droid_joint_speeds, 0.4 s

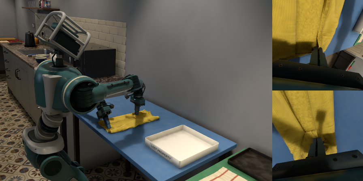R joints 93 -3 -119 48 114 -70 47, 567 9 837, 0 2 -100, -1 100 2, 2. L joints 40 31 -69 123 -122 66 78, 303 -46 821, -1 -64 -77, 0 -77 64, 3. Torso joints 352. Base. Camera -413 -1198 1507, 59 74 -31, 79 -61 5

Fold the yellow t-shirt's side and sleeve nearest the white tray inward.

[-0.01, -0.04, -0.01, -0.06, -0.01, -0.04, -0.01, 0.96, 0.00, 0.00, 0.00, 0.00, 0.00, 0.00, 0.00, 0.95, 0.000, 0.000, 0.000, 0.000]
